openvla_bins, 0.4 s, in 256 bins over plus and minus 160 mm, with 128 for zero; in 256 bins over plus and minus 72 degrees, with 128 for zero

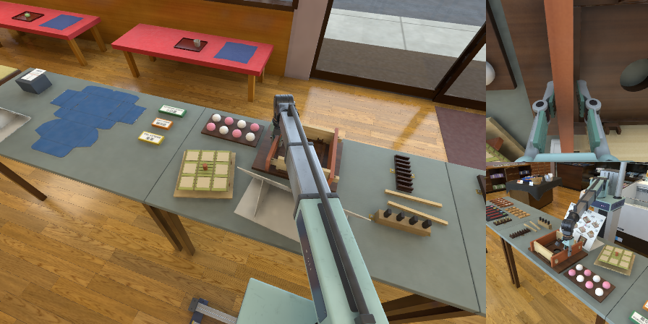R 160 -95 1114, 0 60 80, 94 28 -21, 26. Base. Camera 886, 0 -61 -79

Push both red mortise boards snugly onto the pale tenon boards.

128 125 124 128 128 128 71 128 128 128
